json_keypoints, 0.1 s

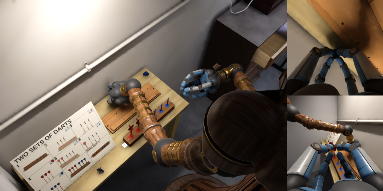R 448 -158 256, 36 93 0, 66 -26 -71, 21, tips 0 -21 179, 21 0 179, 0 20 179, -21 0 179. L 763 34 38, 50 0 -86, -86 -4 -50, 22, tips 0 21 179, 20 0 178, 0 -21 179, -21 0 179. Base. Camera 46 575 1431, 37 -40 -84, -70 -71 3
{"right": {"points": [404.7, -269.9, 256.2, 434.5, -152.7, 270.7, 461.7, -163.3, 241.4], "thumb": [0.0, -20.5, 179.0], "index": [20.9, 0.1, 178.8], "middle": [0.4, 20.5, 178.7], "ring": [-20.8, -0.1, 178.7]}, "left": {"points": [702.1, 33.4, 141.9, 744.6, 33.2, 27.8, 780.7, 34.7, 48.8], "thumb": [0.0, 20.7, 178.6], "index": [20.3, 0.3, 178.4], "middle": [-0.1, -20.6, 178.7], "ring": [-20.6, 0.0, 179.0]}, "base": [0.0, 0.0, 0.000]}

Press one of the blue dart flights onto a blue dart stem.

{"right": {"points": [405.1, -269.9, 256.1, 435.0, -152.8, 270.5, 462.0, -163.3, 241.3], "index": [20.7, 0.4, 178.8], "middle": [0.3, 19.6, 178.7], "ring": [-21.3, -0.1, 178.8]}, "left": {"points": [702.4, 33.4, 141.6, 747.2, 33.2, 28.8, 778.7, 34.6, 47.2], "thumb": [0.0, 17.2, 178.6], "index": [17.3, 0.3, 178.4], "middle": [-0.1, -17.1, 178.7], "ring": [-16.6, 0.0, 179.0]}}
